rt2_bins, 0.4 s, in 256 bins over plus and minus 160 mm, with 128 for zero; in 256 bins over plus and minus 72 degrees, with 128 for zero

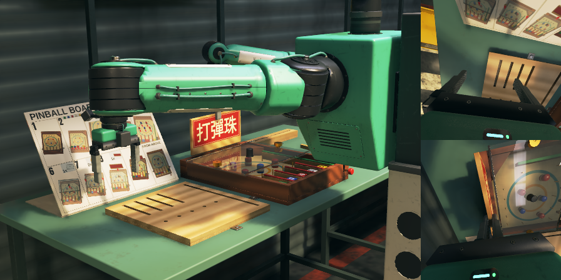R 636 -108 154, 0 0 -100, -100 2 0, 7. L 528 400 97, 0 0 -100, -1 -100 0, 110. Base. Camera -605 1283 519, 66 -72 -23, -74 -67 -2

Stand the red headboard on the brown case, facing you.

0 128 128 114 128 128 128 255 128 128 128 128 128 128 0 128 128 128
